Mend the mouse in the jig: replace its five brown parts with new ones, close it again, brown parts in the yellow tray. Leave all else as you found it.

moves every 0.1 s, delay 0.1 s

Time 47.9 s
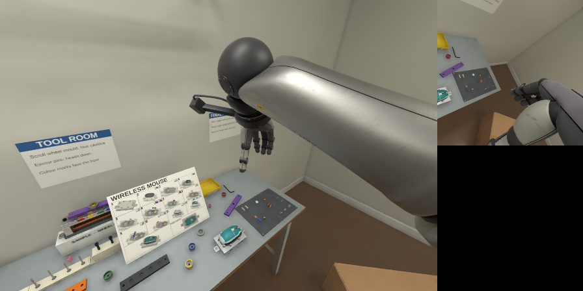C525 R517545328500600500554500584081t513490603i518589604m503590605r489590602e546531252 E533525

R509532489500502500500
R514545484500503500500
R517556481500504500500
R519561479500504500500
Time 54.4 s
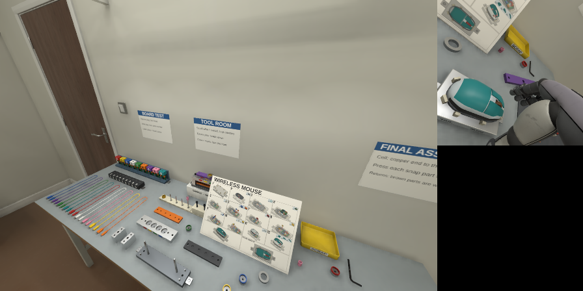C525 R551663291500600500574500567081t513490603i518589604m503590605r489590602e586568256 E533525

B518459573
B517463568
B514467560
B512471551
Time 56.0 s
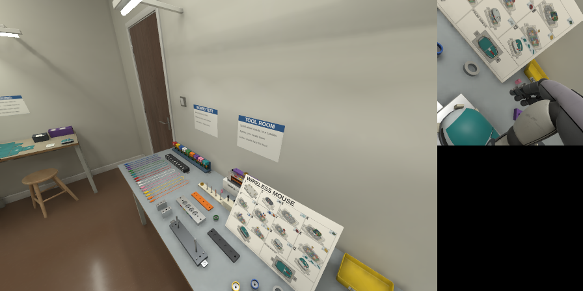C526 R550662292500600500572500569081t513490603i518589604m503590605r489590602e585568257 E532526

E382586
E367598
E367598
E382587
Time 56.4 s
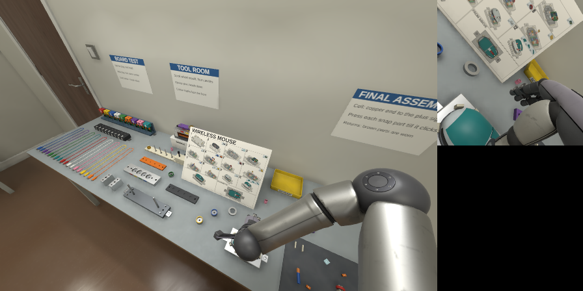C544 R518655309500600500536500593081t513490603i518589604m503590605r489590602e564561293 E507544

E410566
E446540
hold
hold
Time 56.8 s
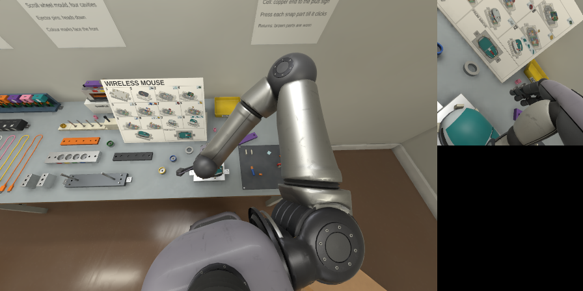C562 R483649314500600500494500600081t513490603i518589604m503590605r489590602e532555318 E482562

hold
hold
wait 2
R500502494500499500500t500505501i500495501m500495500r500495500
R500505489500498500500
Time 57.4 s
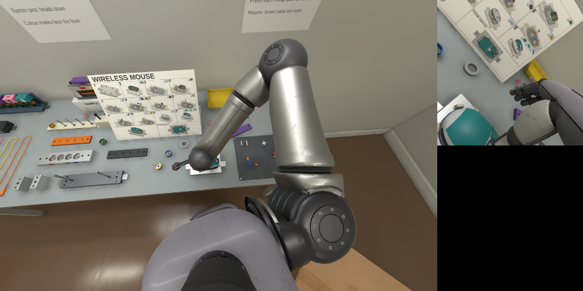C564 R480649313500600500491500600081t513490603i518589604m503590605r489590602e529554319 E480564

R501509486t500504501i500494501m500495500r500495500
R501511487500498500500t500503501i500499500m500499500r500497500
R500515491t500512502i500494501m500497500
R500519495t500502500i500499500r500498500
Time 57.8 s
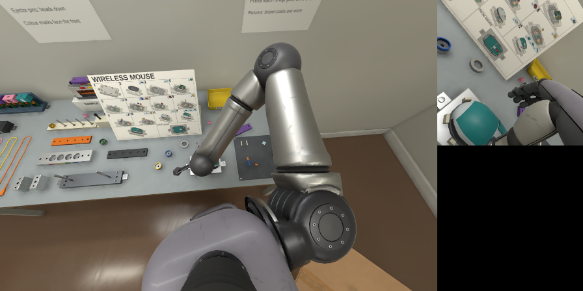C564 R481652310500600500489500599077t513494604i518583605m503585605r490584602e527557320 E480564

R500521498t500511501i500494501m500496500r500499500
R500521499t501522500i500488501m500493500
R499520499t500496499i500502499m499500500
R499519499m500502500
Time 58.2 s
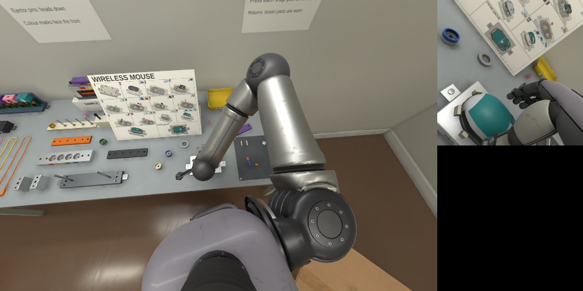C564 R481659308500600500488500599060t513506606i518577606m503580605r490583602e524563321 E480564

R499516500t500485498
R500511500t500493499
Ri500501500
hold
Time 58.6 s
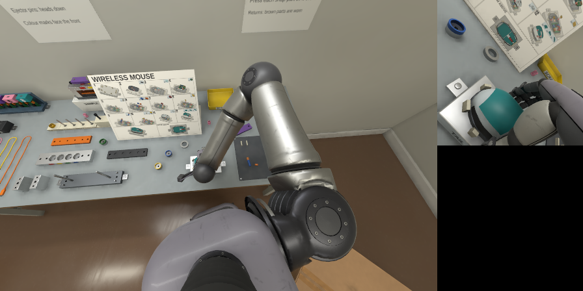C564 R481664308500600500488500599073t513496605i518582605m503582605r490583602e522567321 E480564

Rt500501500
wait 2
Rt500504500i500494500m500495500r500495500
Rt500505500
Rm500495500r500495500
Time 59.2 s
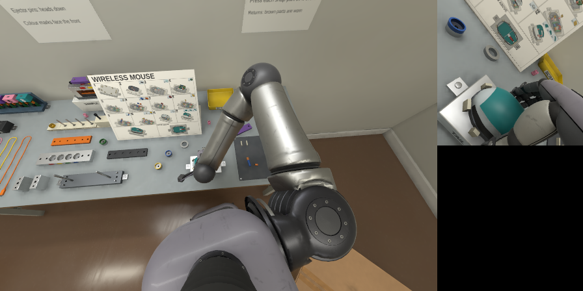C564 R481665308500600500488500599071t513497605i518581605m503582605r490582602e522567321 E480564

Rt500504500i500494500m500495500r500495500
Rt500504500i500494500m500495500r500495500
Rt500504500i500494500m500495500r500495500
R499500499t500504500i500500501m500495500r500495500
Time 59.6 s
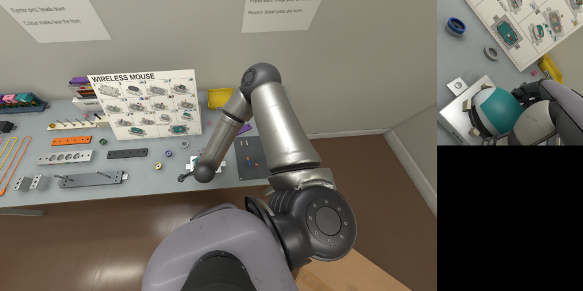C564 R481665308500600500488500599059t513503605i518574605m503575605r490575602e522567321 E480564

Rt499500500i500499500m500499500r500494500
Rt501517499i500489499m500496499
Rt502535493i499478497m500490498
Rt504548486i499472495m500486497r500494499
Rt504546486r500493499
Rt504547484i500470494m501484497
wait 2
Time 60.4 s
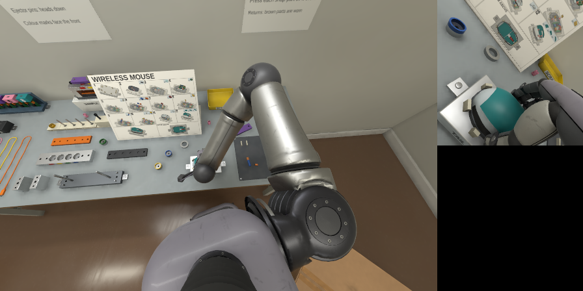C564 R481665308500600500488500599053t513507605i518572605m504572605r489571602e521567321 E480564

Rm500484497
hold
hold
R500500499
R500499499
hold
hold
R500499499
R500498499
hold
hold
R501497498
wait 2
R501496498
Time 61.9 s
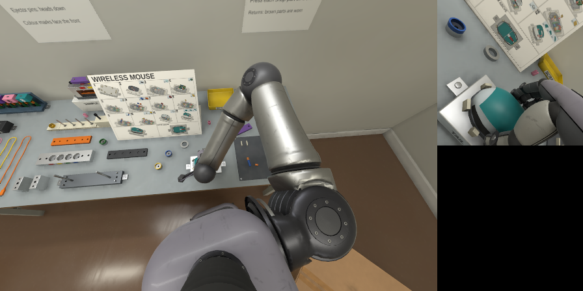C564 R481665308500600500488500599053t513507605i518572605m503572605r489571602e522567320 E480564

hold
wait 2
R500495498
hold
R500497499
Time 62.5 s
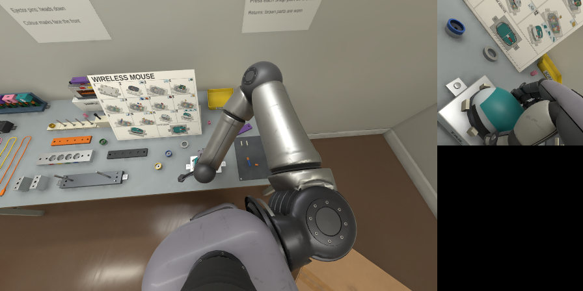C564 R481664308500600500488500599053t513507605i518573605m503572605r489571602e522567321 E480564

hold
hold
hold
hold
R500499499
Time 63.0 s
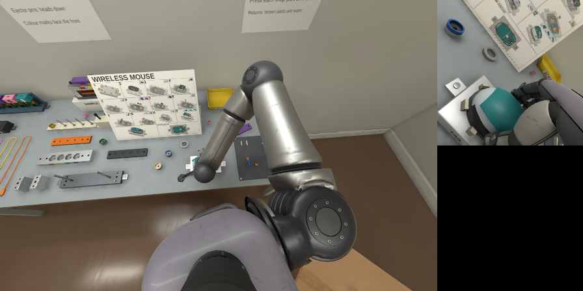C564 R481663308500600500488500599053t513507605i518572605m503572605r489571602e522566321 E480564

hold
hold
R499494499
R499488499
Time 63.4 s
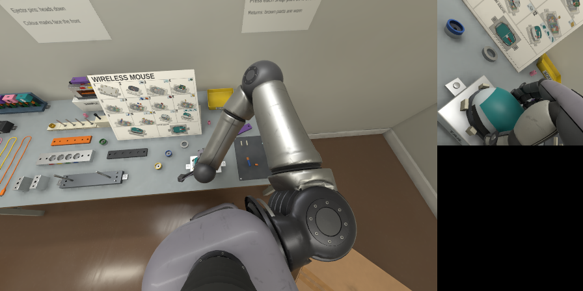C564 R481663308500600500488500599053t513507605i518572605m503572605r489571602e522566321 E480564

R499479499e509484500
R498474499e510481499
R488478495
R475488490
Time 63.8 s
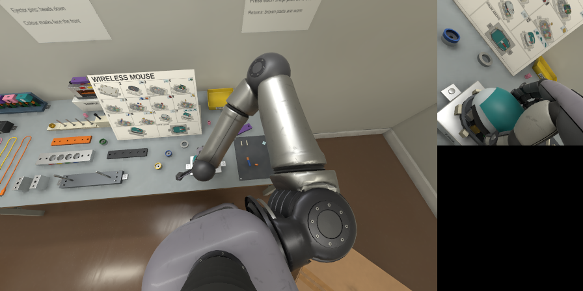C564 R481657308500600500488500599053t513507605i518572605m503572605r489571602e524562320 E480564

R459500484500499499500
R448507480
R442511477
R440512475e450526483
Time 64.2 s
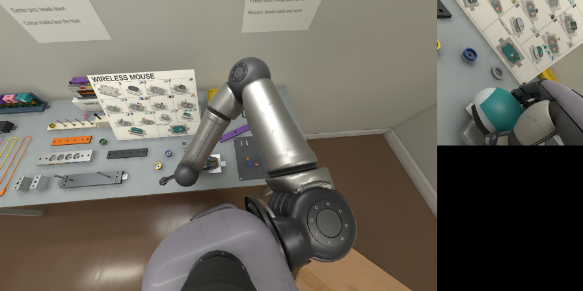C564 R469656304501600500487500599053t513507605i518572605m503572605r489571602e514563318 E480564

R442514476e455528481
R447517478
R457523482499499501500
R469527487t502546484r501492500
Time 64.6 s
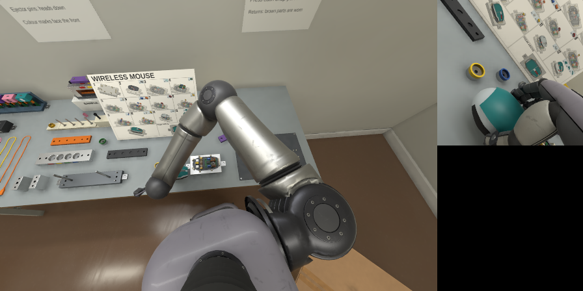C564 R447661295501600500487500599053t513507605i518572605m503572605r489571602e498572312 E480564

R483527493
R492522497e496522494
R498514499
hold
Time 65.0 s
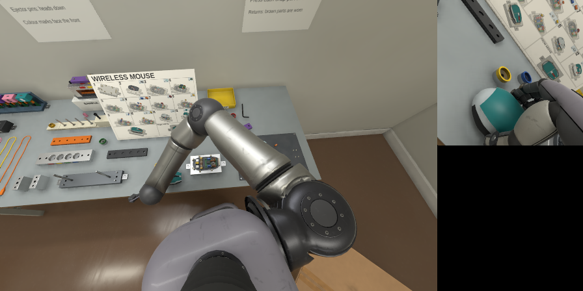C564 R441670292501600499486501599053t513507605i518572605m503572605r490571602e491580307 E480564

hold
hold
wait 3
R501500500
hold
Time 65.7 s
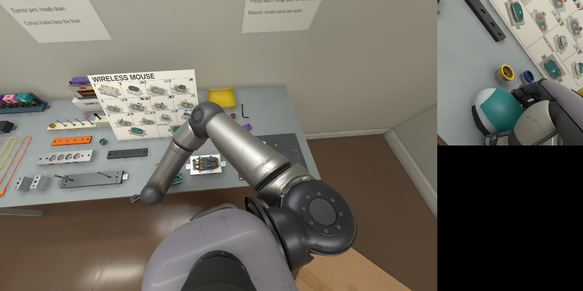C564 R441672292500600499486501599053t513507605i518572605m503572605r490571602e491583307 E480564

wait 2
Rt501537491i499477496m501488498r501495499
Rt500513499i500492500m500496500r500498500
Rt500499500i500501500m500501500r500501500
Rt500498500i500502500m500502500r500502500
Rt500498500i500504500m500504500r500504500
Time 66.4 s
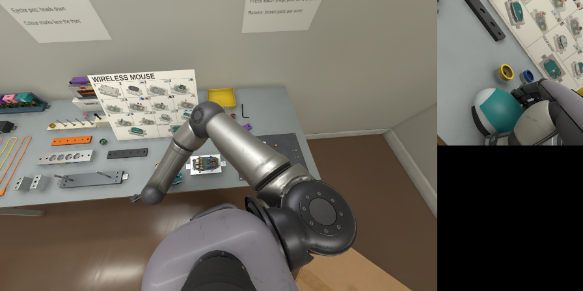C564 R441672292500600499486501599055t513505605i518573605m503572605r490571602e492583307 E480564

Rt500497500i500504500m500504500r500505500
Rt500489499i500511500m500511500r500512500
Ri500511500m500511500r500511500
Rt500493500i500506500m500507500r500507500
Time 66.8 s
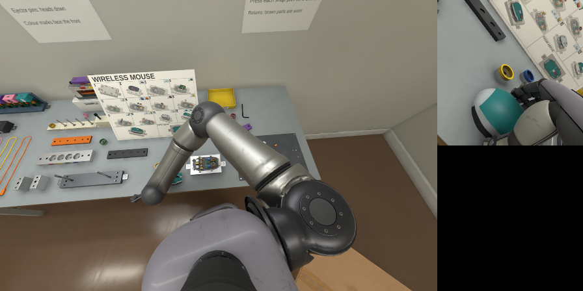C564 R441672292500600499486501599066t513500604i518579605m503578605r490577603e492583307 E480564

Rt500499500i500499500m500501500
R500499500
R500495500t500502500i500499500
R500489500
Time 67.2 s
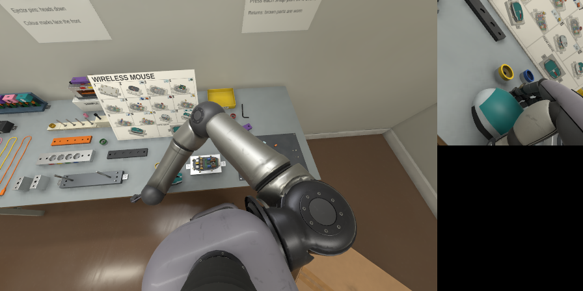C564 R441672292500600499486501599077t513494604i518583606m503584605r490585603e492583307 E480564

R500481499
R500475499
R500476500
R500481500
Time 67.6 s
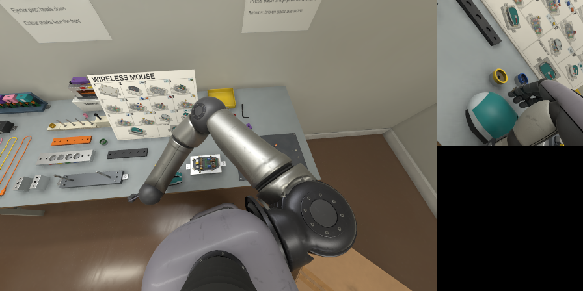C564 R441667292500600499486501599077t513495604i518584605m503584606r490585603e492579308 E480564

R500489500
hold
hold
hold
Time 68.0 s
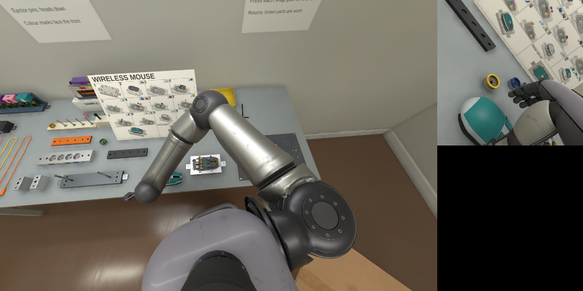C564 R441662292500600499486501599077t513495604i518584605m503584606r490585603e493576309 E480564

hold
Ri499501500m500494499r500498500
Rt500498500i498502499m500476494r500483499
Rt500496500i496504499m501458476r500461487
Rt500495499i496504498m502460464r501454466
Rm502476467r502466456
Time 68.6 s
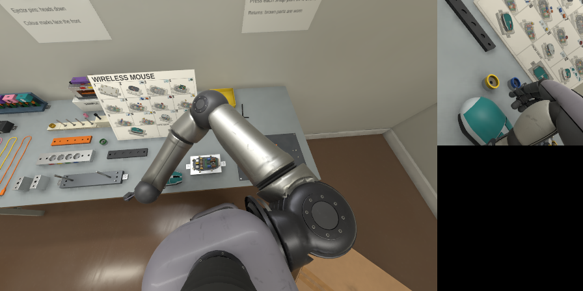C564 R441662292500600499486501599068t513493604i516586605m503561599r489567601e493576309 E480564

Rm501492480r502486465
Rm500498492
Rm500499495
hold
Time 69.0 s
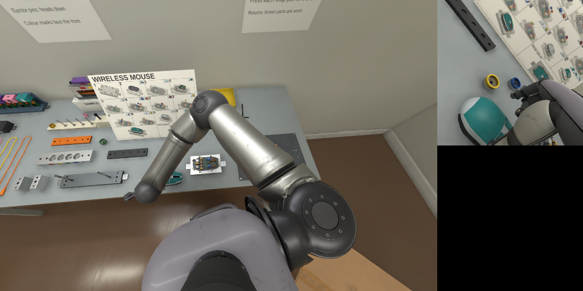C564 R441662292500600499486501599059t513489603i513586605m505537566r492534557e493576309 E480564

R501500499t500507501i499497500
R507499501t500511499i499491495
R516498505t500514494i500489491
R531495511501501500500t500513488i500492489
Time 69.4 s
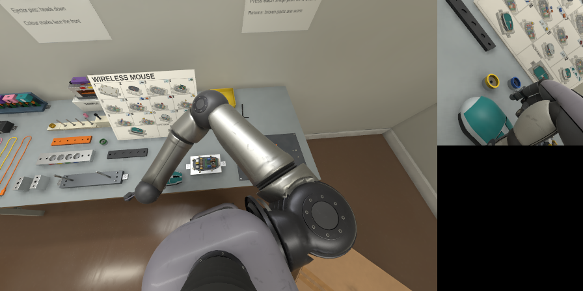C564 R442662292500600499486501599051t513495604i512581606m505536563r492534556e493576309 E480564

R546494516t500510488i501492488e533488520
R558493519500502500500t501510491i501490493
R564492521t501511496i501489496
R566492521t501510498i501490499
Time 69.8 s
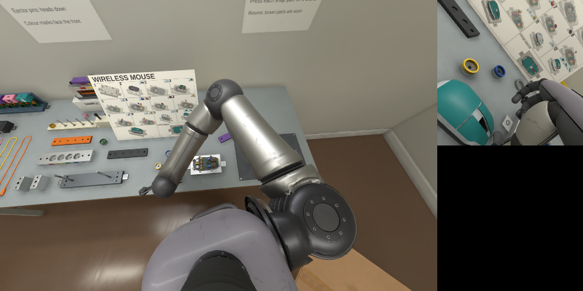C564 R456660297500600500487500599029t513510592i513568592m505536563r492534556e503572315 E480564

R566492521500502499500t501511500i501489500
R563493520t501508500i501495500e556481509
R559494519500502500500i501495500
R546498514t500504500i500497500
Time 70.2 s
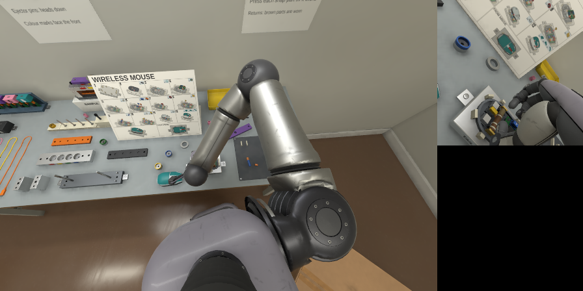C564 R478657305500600500489500599011t514522591i514556592m505536563r492534556e522564321 E480564

R532501510t499498499i501493498m500500499r500500499
R517503505t500496500i500498500
Rt500500499i500498499
Rt502511496i502491496m500501498r500500498
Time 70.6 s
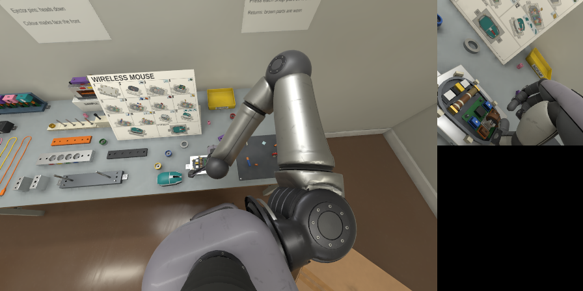C564 R491657310499600499490501599008t514523590i515551591m505536562r492534555e535561321 E480564

Rt500503500i500501500m500501501r500500501
Rt501507498i501494498m500500499r500500499
Rt499497502i498506503m500500502r500500501
Rm500500501
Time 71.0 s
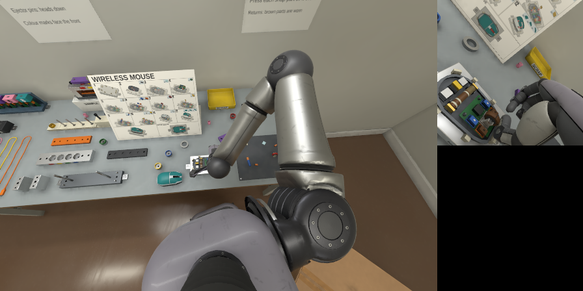C564 R492657310500600500490500599002t515528589i516548590m505537562r492534555e535561321 E480564

hold
R498500499t500498501
Ri500501500
hold
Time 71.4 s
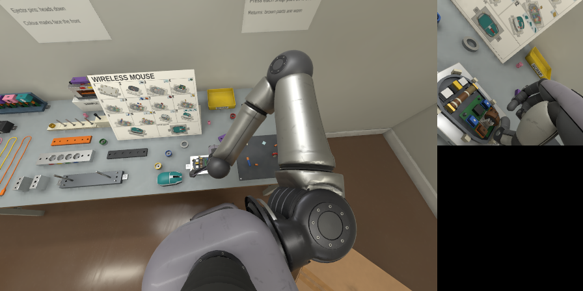C564 R492657310500600500490500600005t514526590i515552592m505537563r492534555e535561321 E480564

hold
hold
R500503499501501500500
R500508499
R499512499
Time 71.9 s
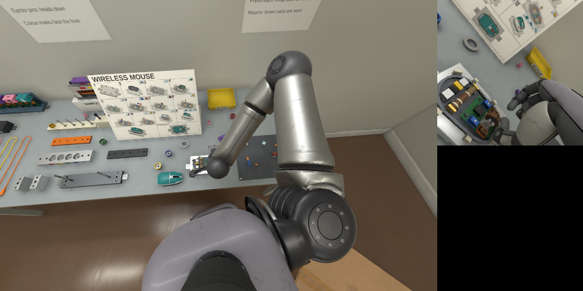C564 R492658310500600500490500600006t515526591i515553592m505537563r492534555e535561321 E480564

R499513499500500499500
R499510500
R500507500
hold
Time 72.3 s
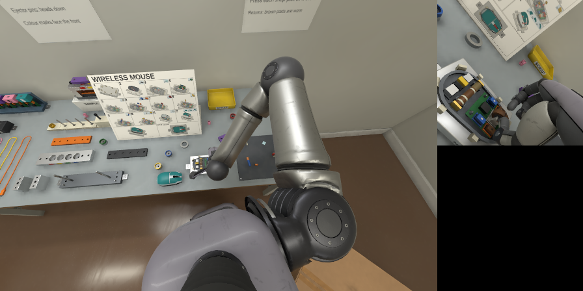C564 R492662310500600500491500600006t515526591i515553592m505537563r492534555e533565322 E480564

R500501499
hold
R499500499
hold
Rt500505500i500496500
Ri500495500
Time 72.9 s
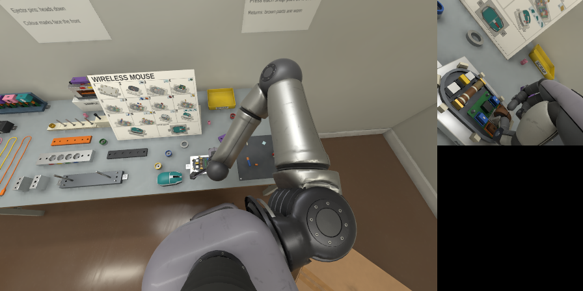C564 R492663310500600500491500600006t515526591i515553592m505537563r492534555e532566322 E480564

Rt500505500
Ri501495500
Rt500503500i501495500
Rt500498500i500497500
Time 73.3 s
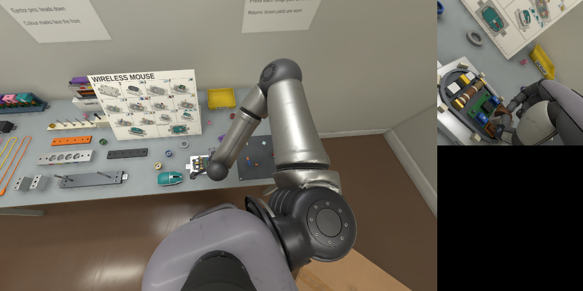C564 R492663310500600500491500600000t515530591i515549592m505537563r492534555e532566322 E480564

Rt500500498i500498498m500500499
Rt500502497m500500497r500500498
R500499499t501505497i501497498
R500495499t501505499m500500497r500500497
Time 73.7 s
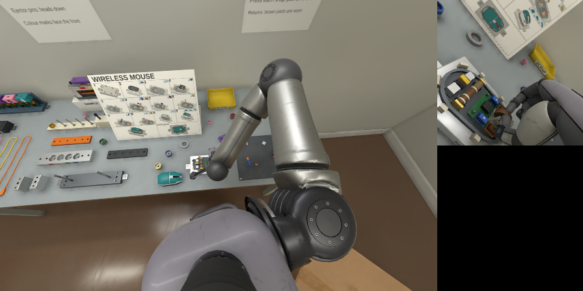C564 R492663310500600500491500600000t514530590i516546591m505537562r492534555e532566322 E480564

R500490500t501504499m500500497
R499485505501499500500r500500498
R499483512m500500497r500500498
R498487528502497500500t500503499e517481497
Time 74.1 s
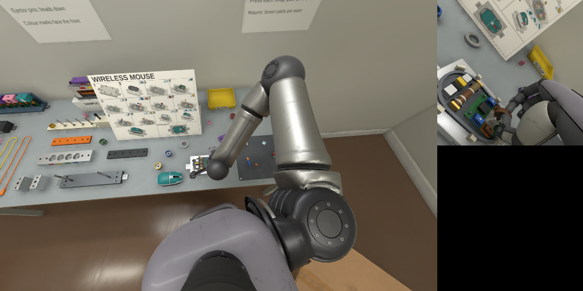C564 R492660310500600500491500600000t515531590i516546592m505537558r492534552e533563321 E480564

R498492544503495500500e520483496
R498497558504493501500r500501499
R499498564504492501500
R499499566504492501500
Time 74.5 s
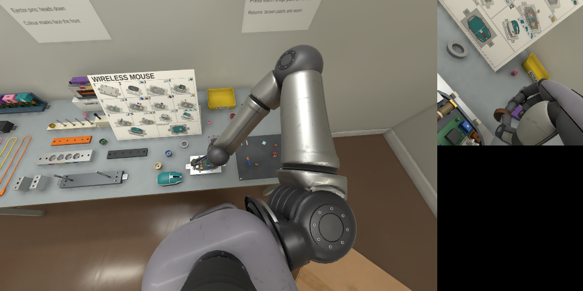C564 R491657324500600503486497599000t515531590i516546592m505537556r492534550e539557320 E480564

R498499567505492501500
R498500567505492501500e505502500
R498500567505492501500e503505501
R499500566504492501500e500508502
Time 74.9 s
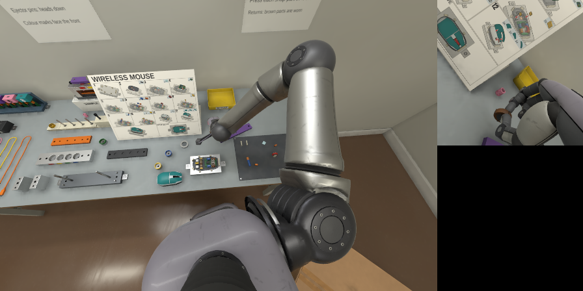C564 R490657348498600508476491597000t515531590i516546592m505537556r492535550e542555319 E480564

R498500566504492501500e495511503
R498499566505492501500
R498500565505492502500
R498500565505492502500
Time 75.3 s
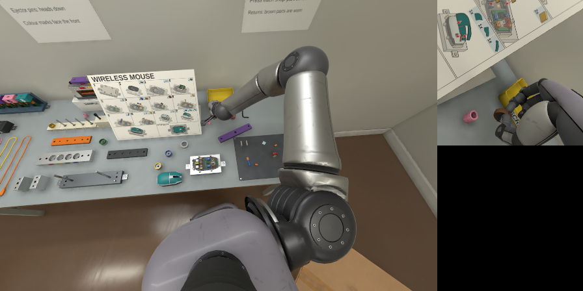C564 R490658371496599512467487593000t515531590i516546592m505537556r492535550e540559320 E480564

R498501565504492502500
R498505560504493502500
R498510551504494501500
R499519533503496501500
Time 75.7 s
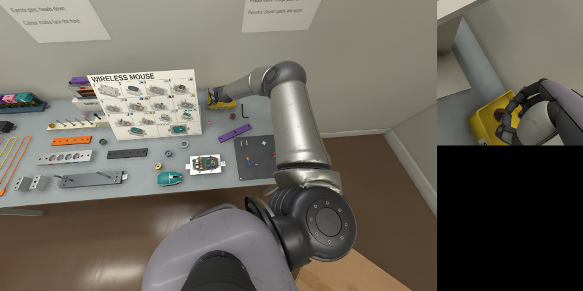C564 R489658394492598516458482589000t514531590i516546592m505537556r492535550e534569322 E480564

R499526517
R500527505
R499523500
R499514499
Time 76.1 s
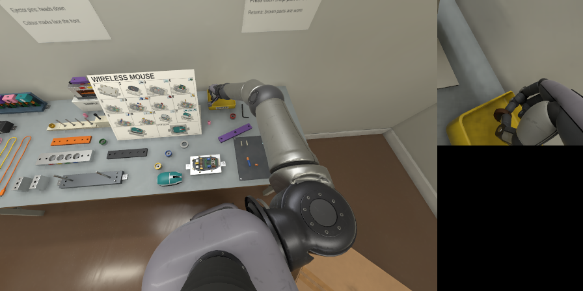C564 R489666403491598518455480587000t514531590i516546592m505537556r492535550e529585320 E480564

hold
hold
hold
hold
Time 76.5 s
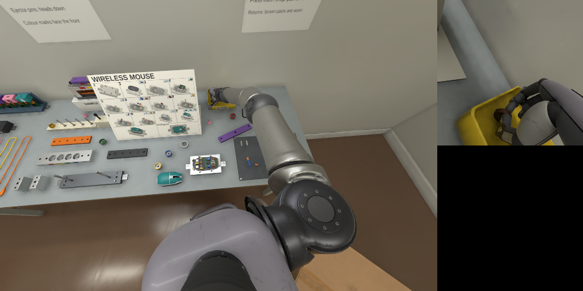C564 R489670403491598518455479587000t514531590i516546592m505537556r492535550e528589319 E480564

hold
hold
R500498499
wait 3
Rt501502499
Rt500501500i500499500
Rt500499500i500501500
Rt500498500i500502500
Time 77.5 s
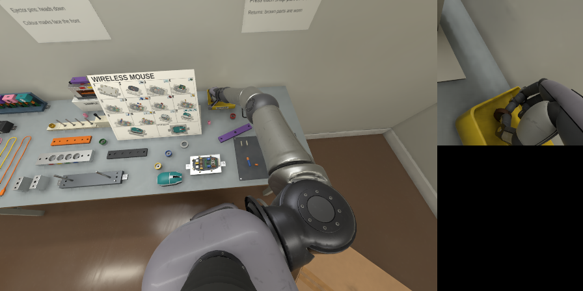C564 R489670403491598518455479587000t515531590i516546592m505537556r492535550e528589320 E480564

Rt500496500i500504500
Rt500496500i500504500
Rt500498500i499504500m500500501r500500501
Rm500500504r500499503
